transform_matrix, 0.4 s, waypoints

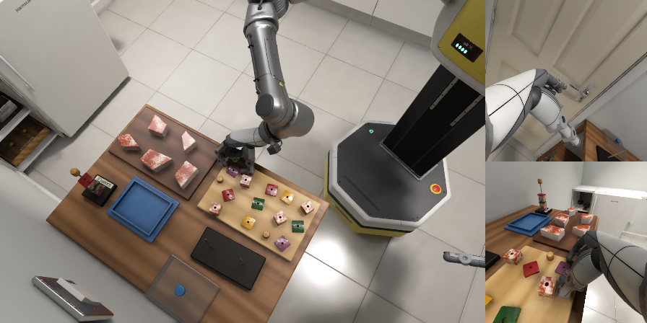R 701 -222 18, 47 21 -86, 42 -91 0, 22, tips 15 24 122, 17 78 124, 7 47 80, -11 43 71. L 582 281 240, 78 -51 -37, -55 -84 2, 104, tips 9 10 133, 25 -112 135, 7 -113 135, -11 -113 131. Camera 862 91 834, -22 -35 -91, -79 61 -5
right matrix: 0.778 0.421 0.467 0.701 0.362 -0.907 0.215 -0.222 0.514 0.002 -0.858 0.018; gripper: 0.022; thumb: 0.015 0.024 0.122; index: 0.017 0.078 0.124; middle: 0.007 0.047 0.080; ring: -0.011 0.043 0.071
left matrix: 0.319 -0.546 0.775 0.582 -0.184 -0.838 -0.514 0.281 0.930 0.021 -0.367 0.240; gripper: 0.104; thumb: 0.009 0.010 0.133; index: 0.025 -0.112 0.135; middle: 0.007 -0.113 0.135; ring: -0.011 -0.113 0.131

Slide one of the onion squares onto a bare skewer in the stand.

right matrix: 0.777 0.420 0.468 0.701 0.361 -0.908 0.215 -0.222 0.515 0.002 -0.857 0.016; gripper: 0.017; thumb: 0.016 0.028 0.122; index: 0.017 0.073 0.124
left matrix: 0.317 -0.545 0.776 0.582 -0.184 -0.838 -0.514 0.281 0.930 0.020 -0.366 0.241
